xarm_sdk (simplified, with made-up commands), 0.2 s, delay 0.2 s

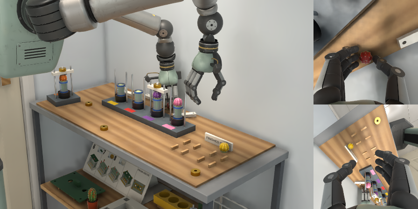R 558 -207 1058, -3 0 -100, -98 20 3, 47, tips 0 -33 145, 23 31 147, 0 32 147, -23 31 147. L 687 195 876, 7 -8 -99, 47 88 -4, 33, tips 0 26 145, 23 -25 146, 0 -25 147, -23 -24 147. Base. Camera -301 -1345 1578, 48 80 -36, 86 -51 1
right.set_servo_cartesian([558.5, -207.2, 1057.9, 178.3, -0.2, -101.8])
right.set_gripper_position(319)
right.move_thumb(0.0, -33.5, 144.8)
right.move_index(23.0, 31.2, 146.8)
right.move_middle(0.0, 31.6, 146.7)
right.move_ring(-23.0, 31.1, 146.7)
left.set_servo_cartesian([686.7, 195.1, 875.6, -177.9, 5.4, 152.3])
left.set_gripper_position(225)
left.move_thumb(0.0, 26.0, 144.8)
left.move_index(23.0, -24.9, 146.4)
left.move_middle(0.0, -25.1, 146.7)
left.move_ring(-23.0, -24.2, 146.5)
base.move(0.0, 0.0, 0.0)

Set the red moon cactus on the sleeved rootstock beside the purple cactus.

right.set_servo_cartesian([558.5, -207.0, 1058.0, 178.3, -0.3, -101.8])
right.set_gripper_position(317)
right.move_thumb(0.0, -33.1, 144.8)
right.move_index(23.0, 30.8, 146.6)
right.move_middle(0.0, 31.4, 146.2)
right.move_ring(-23.0, 31.5, 146.7)
left.set_servo_cartesian([686.7, 195.2, 875.6, -177.9, 5.4, 152.3])
left.set_gripper_position(107)
left.move_thumb(0.0, 20.5, 144.0)
left.move_index(23.0, -21.1, 145.4)
left.move_middle(0.0, -20.8, 146.1)
left.move_ring(-23.0, -20.1, 145.5)
